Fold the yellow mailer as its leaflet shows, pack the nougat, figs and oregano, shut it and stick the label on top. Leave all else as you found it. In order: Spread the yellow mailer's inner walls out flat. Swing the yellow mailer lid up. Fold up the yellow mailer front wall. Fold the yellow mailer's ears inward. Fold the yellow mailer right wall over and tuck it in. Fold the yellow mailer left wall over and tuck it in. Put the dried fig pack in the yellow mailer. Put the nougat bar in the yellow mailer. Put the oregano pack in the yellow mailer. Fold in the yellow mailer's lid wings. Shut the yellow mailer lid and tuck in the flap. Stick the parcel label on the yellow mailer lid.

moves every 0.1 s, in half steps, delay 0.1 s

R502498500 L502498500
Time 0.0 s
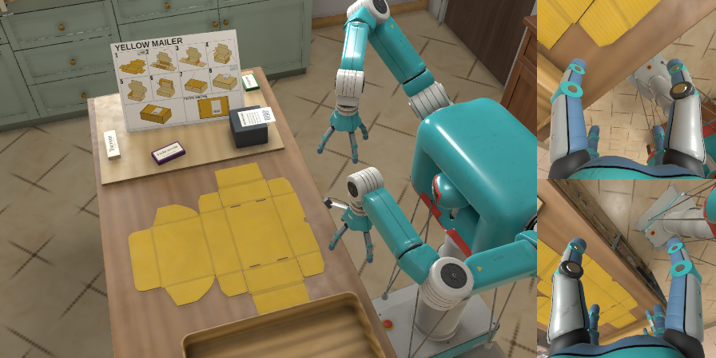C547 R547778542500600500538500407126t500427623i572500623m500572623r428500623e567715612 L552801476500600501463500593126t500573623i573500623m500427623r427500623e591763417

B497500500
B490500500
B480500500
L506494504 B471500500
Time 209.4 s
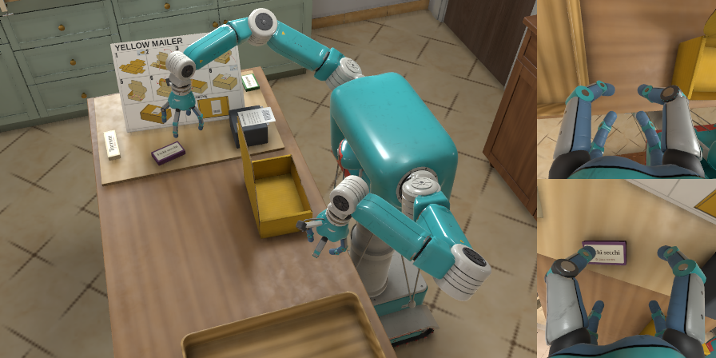C547 R421802589490599493598508480107t500440623i560500623m500560623r440500623e486744635 L528789462477597507415476546045t500529623i530500623m500470623r471500623e598755419

R467528480504500496500
R467530480
R466532478504500498500
R471528480504500496500
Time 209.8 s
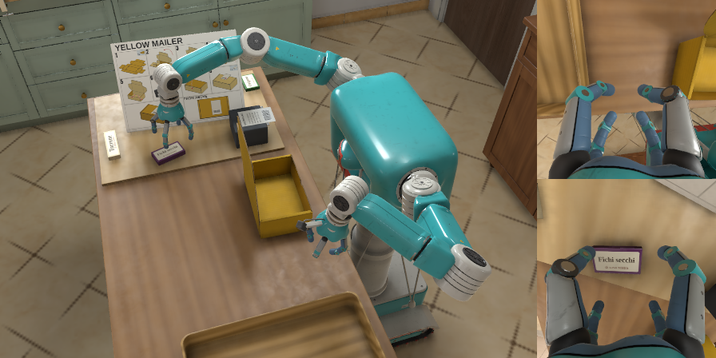C547 R414808585493600495598506480107t500440623i560500623m500560623r440500623e482751626 L528789462477597508415476546045t500529623i530500623m500470623r471500623e598755419

R483516487
hold
hold
hold
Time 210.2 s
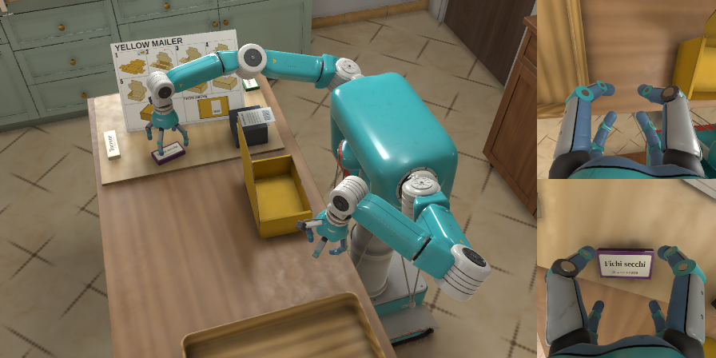C547 R411812582495600496598504480107t500440623i560500623m500560623r440500623e480759616 L528789462477597508415476546045t500529623i530500623m500470623r471500623e598755419

hold
hold
hold
R502494502
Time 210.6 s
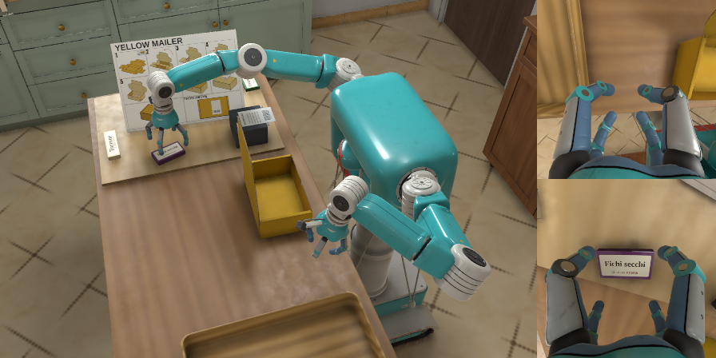C547 R411812582495600496598505480107t500440623i560500623m500560623r440500623e480759617 L528789462477597508415476546045t500529623i530500623m500470623r471500623e598755419

hold
hold
hold
R496520500t500506500i496500500m500496500r505500500
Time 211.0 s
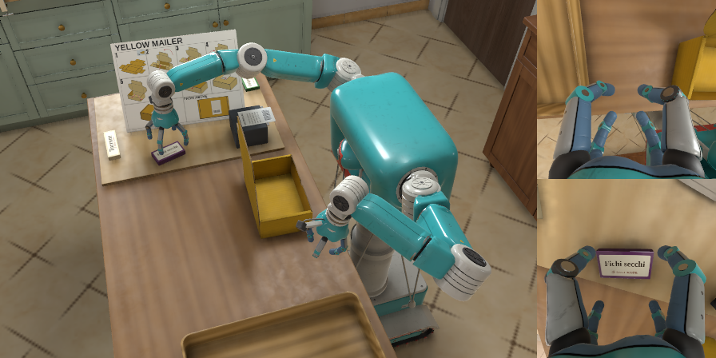C547 R411811583494600496598505480107t500440623i560500623m500560623r440500623e480759617 L528789462477597508415476546045t500529623i530500623m500470623r471500623e598755419

R492540503502502498500
R494544502i496500500m500496500
R496538500i496500500m500496500r505500500
R500532502i496500500m500496500r505500500
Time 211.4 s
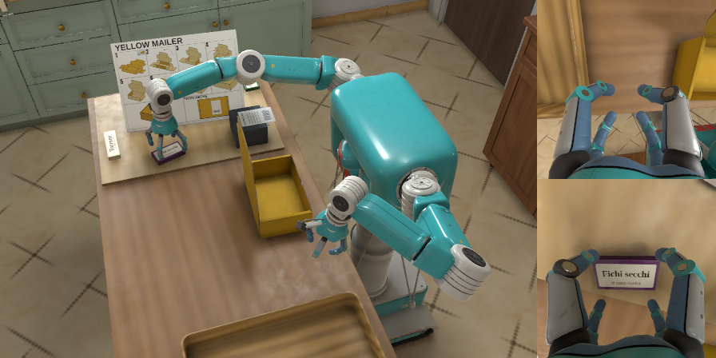C547 R410821583496600497598504479097t500446623i556500623m500556623r445500623e478765615 L528789462477597508415476546045t500529623i530500623m500470623r471500623e598755419

R502526500t500501500i496500500m500496500r505500500
R500514500t500502500i496500500m500496500r505500500
Rt500503500i496500500m500495500r505500500
R502498502t500503500i496500500r499500500
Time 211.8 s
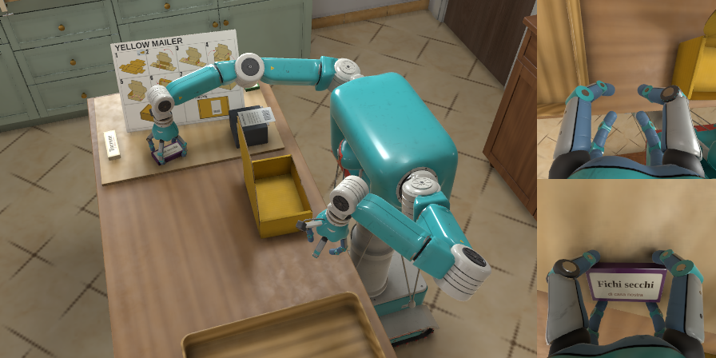C547 R409825583496600497598504479090t500448623i551500623m500551623r450500623e478767615 L528789462477597508415476546045t500529623i530500623m500470623r471500623e598755419

Rt500503500i495500500m500495500r499500500
Rt500503500i495500500m500495500
Rt500503500i495500500m500501500
Rt500503500i500500499m500501500
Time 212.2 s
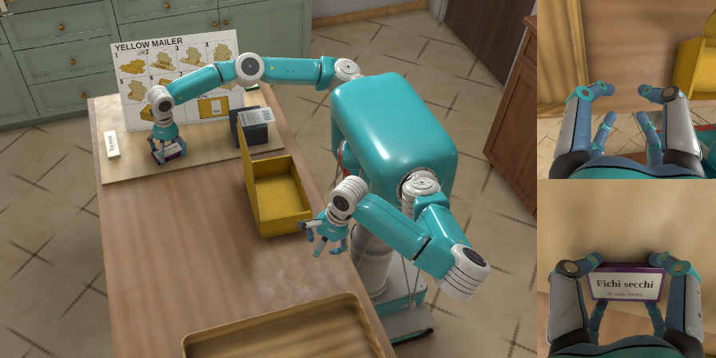C547 R410825583496600497598504479084t500451623i547500623m500548623r449500623e478766616 L528789462477597508415476546045t500529623i530500623m500470623r471500623e598755419

Rt500503500i501500500
Rt500503500i501500500
Rt500504500
Rt500504500
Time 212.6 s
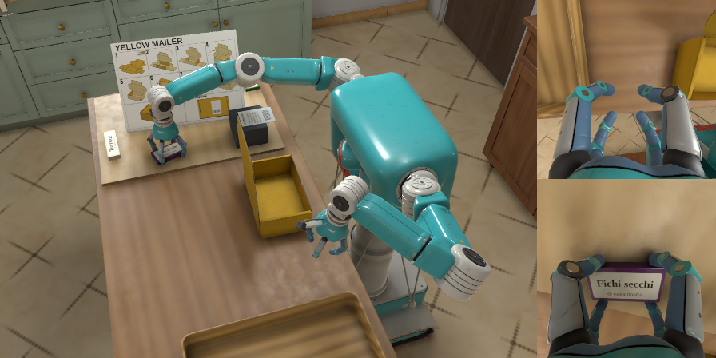C547 R410825583495600497598504479082t500454623i548500623m500549623r449500623e478766616 L528789462477597508415476546045t500529623i530500623m500470623r471500623e598755419

R502492500i493500500m500493500r507500500
R504470502t500507499i486500499m500486499r514500499
R510446503t500511498i481500497m500480497r520500498
R527438508500502500500t500511498r518500498
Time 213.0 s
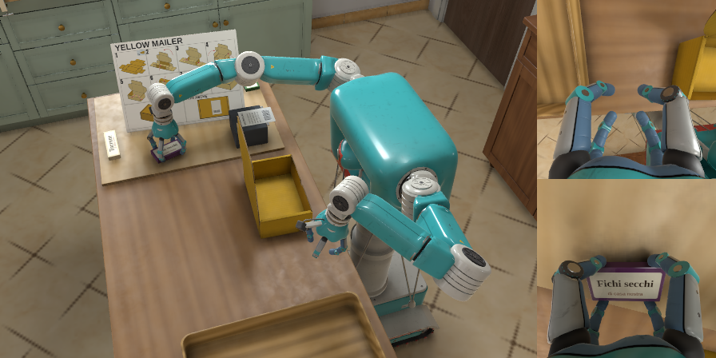C547 R410819583495600497598504479077t500456623i545500623m500547623r452500623e479763617 L527789462477597508415476546045t500529623i530500623m500470623r471500623e598755419

R543442509m500483498e521426549
R563450512500504502500i484500498e528418566
R581456513498508502500e535422578
R591458514498508500500e541430573
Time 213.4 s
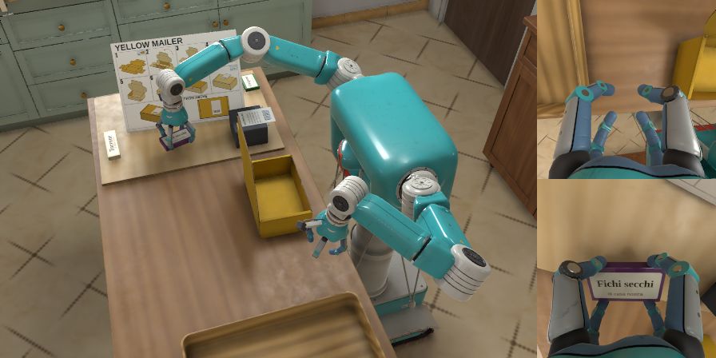C547 R423809586494600497597505475076t500457623i545500623m500546623r452500623e485746631 L528789462477597508415476546045t500529623i530500623m500470623r471500623e598756419

R597458514498506500500
R599462511500506500500
R601468511500508498500
R601478513500508498500
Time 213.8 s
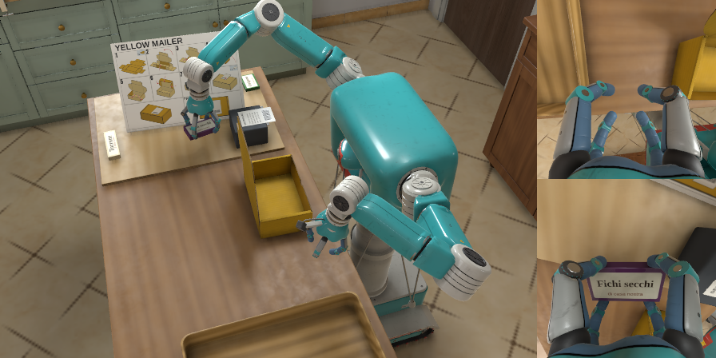C547 R444801589493600497595505470076t500457623i545500623m500546623r452500623e495734645 L528789462477597508415476546045t500529623i530500623m500470623r471500623e598755419

R603488513500508500500
R605492513500508500500e545474543
R605492511500508498500
R605494507500508498500
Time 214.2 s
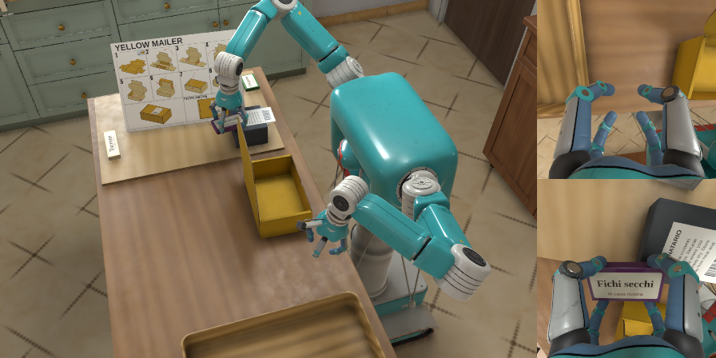C547 R467799592493600497593506464076t500457623i545500623m500546623r452500623e505728656 L528789462477597508415476546045t500529623i530500623m500470623r471500623e598756419

R600494503500508498500e524500534
R586496474500510498500
R572500441502512500500
R565500420502512500500
